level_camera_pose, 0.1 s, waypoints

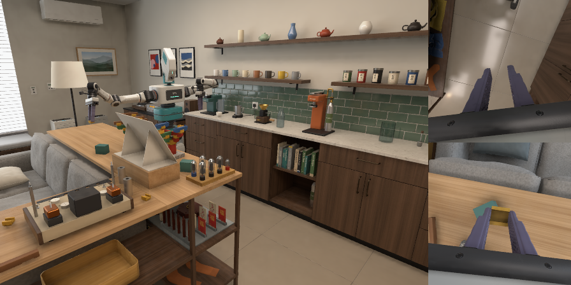R -923 415 1993, -2 95 -31, -73 20 65, 33. L -132 422 2592, 0 100 0, 35 0 94, 32. Base. Camera 661, 0 28 96, 100 0 0
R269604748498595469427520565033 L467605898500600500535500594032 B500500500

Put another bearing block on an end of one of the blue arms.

R281595753507594466421526556021 L467605898499600500536500593032
